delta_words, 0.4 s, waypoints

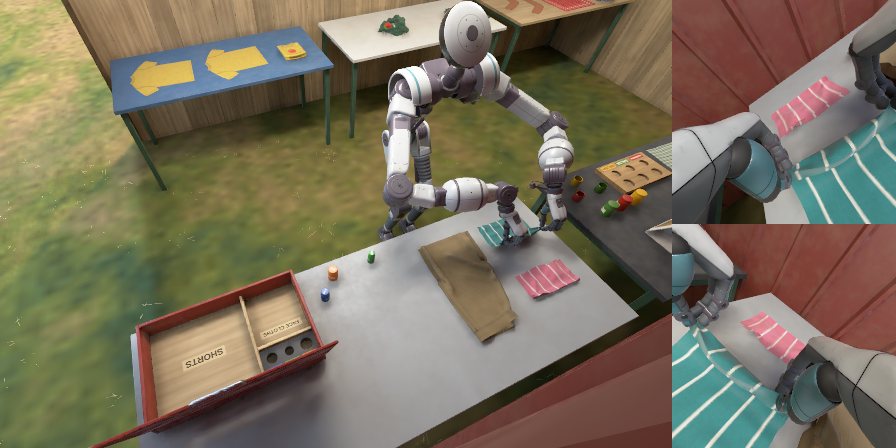R 782 1284 926, -1 100 2, 55 2 -84, 0, tips 22 52 151, 31 70 154, 6 66 152. L 977 1285 1009, -1 100 3, -36 -3 93, 0, tips 22 -52 151, 30 -71 153, 6 -70 152. Base. Camera 1369, 0 78 62, 100 0 0

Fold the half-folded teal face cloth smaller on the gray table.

R left 9 away 22 tipaway 6 tipleft 3t502511496i499491497m500499500 L left 9 away 22 tipaway 6 tipleft 2t501491497i499508497m500500500 B500500500
